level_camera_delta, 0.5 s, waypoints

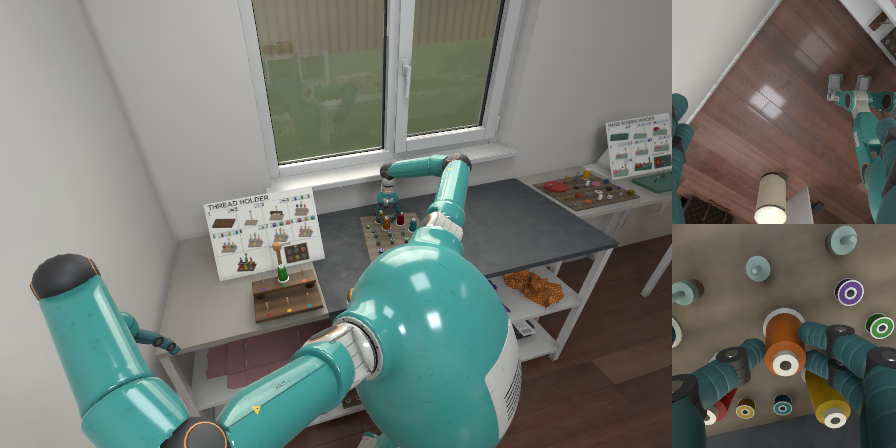R 180 833 1257, 0 100 0, -99 0 17, 24, tips 0 -22 146, 12 18 147, -12 21 147. L -383 533 340, 0 100 0, 60 0 80, 126, tips 0 75 145, 12 -74 147, -12 -74 147. Base. Camera 892, -3 56 83, 100 6 0

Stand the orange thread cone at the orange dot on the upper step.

R499489500499499501482t500516495i500491496m500487496 B500500500
